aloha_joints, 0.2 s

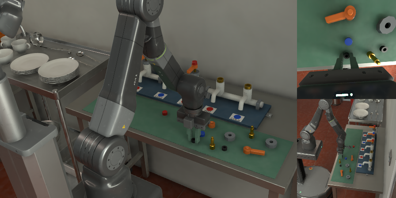R joints 5 39 109 0 32 -5, 433 -95 16, 0 0 -100, 0 -100 0, 19. Torso joints 452. Base. Camera -482 -611 894, 66 51 -55, 56 -82 -9
[0.081, 0.686, 1.904, 0.006, 0.555, -0.087, 0.17, 0.452, 0.000, 0.000, 0.000]

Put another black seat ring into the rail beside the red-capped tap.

[0.081, 0.686, 1.904, 0.006, 0.554, -0.087, 0.06, 0.452, 0.000, 0.000, 0.000]
